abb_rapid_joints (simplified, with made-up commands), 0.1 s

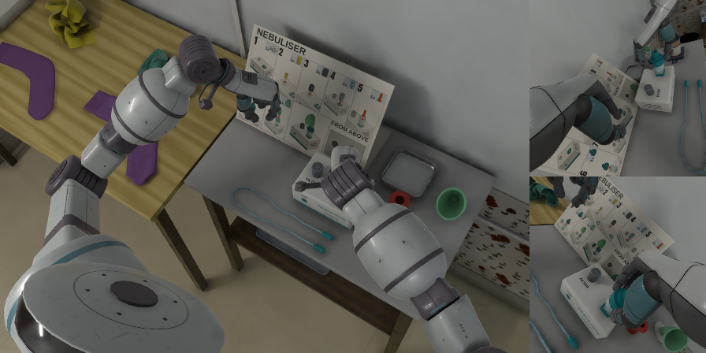R joints 91 22 -80 106 44 -71 47, 667 158 942, 1 0 -100, 79 61 1, 39, tips 15 27 153, 31 83 154, 6 89 155. L joints 40 51 4 112 70 -87 -14, 636 410 1007, 0 -1 -100, -82 57 0, 5, tips 21 -40 153, 24 -76 155, 9 -54 93. Torso joints 479. Base. Camera 170 -289 2220, 26 41 -88, 74 -66 -9
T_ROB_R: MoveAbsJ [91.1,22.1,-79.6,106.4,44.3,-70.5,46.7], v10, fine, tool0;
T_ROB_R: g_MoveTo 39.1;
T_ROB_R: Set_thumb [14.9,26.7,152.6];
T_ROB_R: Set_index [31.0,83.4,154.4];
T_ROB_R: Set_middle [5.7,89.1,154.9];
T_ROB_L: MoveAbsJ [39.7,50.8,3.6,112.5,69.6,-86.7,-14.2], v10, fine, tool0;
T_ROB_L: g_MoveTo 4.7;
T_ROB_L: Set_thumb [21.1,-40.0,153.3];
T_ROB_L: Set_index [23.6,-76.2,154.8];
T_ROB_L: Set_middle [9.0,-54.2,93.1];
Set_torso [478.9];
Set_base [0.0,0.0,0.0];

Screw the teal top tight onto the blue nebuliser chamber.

T_ROB_R: MoveAbsJ [91.0,22.0,-79.6,106.5,43.7,-71.1,47.7], v10, fine, tool0;
T_ROB_R: g_MoveTo 39.6;
T_ROB_R: Set_thumb [15.6,26.6,152.5];
T_ROB_R: Set_index [31.1,83.9,154.2];
T_ROB_R: Set_middle [5.7,89.5,154.6];
T_ROB_L: MoveAbsJ [39.8,50.9,3.5,112.5,69.5,-86.7,-14.1], v10, fine, tool0;
T_ROB_L: g_MoveTo 4.8;
T_ROB_L: Set_thumb [21.1,-40.2,153.3];
T_ROB_L: Set_index [23.4,-76.4,155.2];
T_ROB_L: Set_middle [8.9,-54.2,93.2];
Set_base [-0.2,0.0,0.0];
